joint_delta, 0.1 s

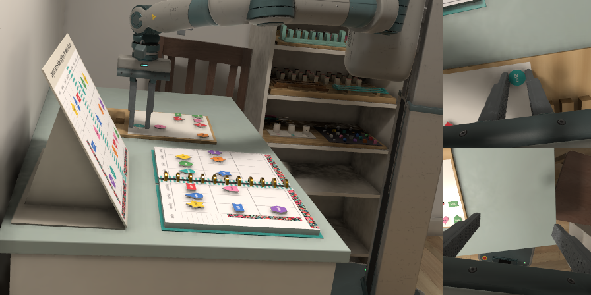R joints 100 16 -87 87 -80 96 -108, 625 -17 231, 0 0 -100, 0 -100 0, 128. L joints 95 53 -109 87 93 -74 -45, 649 415 34, 0 0 -100, 98 22 0, 29. Torso joints 679. Base. Camera 300 2033 478, 8 -96 -28, -99 -12 11

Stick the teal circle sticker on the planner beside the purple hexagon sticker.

R500500500501500500501500 L526557505546499472494495 B500500500
